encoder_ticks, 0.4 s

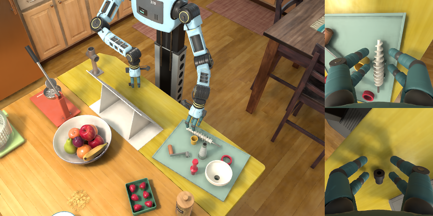R joints 55 6 -89 90 -125 87 -138, 349 67 22, 0 0 -100, 74 68 0, 42, tips 19 -29 131, 19 29 131, -19 29 131, -19 -29 132. L joints 9 32 28 87 -151 98 156, 436 541 69, 21 1 -98, -98 -4 -21, 36, tips 19 26 131, 19 -26 131, -19 -26 131, -19 27 131. Torso joints 856. Base. Camera 1296 966 1360, -51 -37 -77, -60 80 1
2675,2111,1033,3071,627,3043,482,42,19,-29,131,19,29,131,-19,29,131,-19,-29,132,2145,2409,2367,3036,333,3159,3828,36,19,26,131,19,-26,131,-19,-26,131,-19,27,131,856,0,0,2048

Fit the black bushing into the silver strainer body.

2673,2112,1030,3068,624,3038,481,42,19,-29,131,19,29,131,-19,21,131,-19,-21,132,2145,2409,2367,3036,333,3159,3827,36,19,26,131,19,-26,131,-19,-26,131,-19,27,131,856,0,0,2048
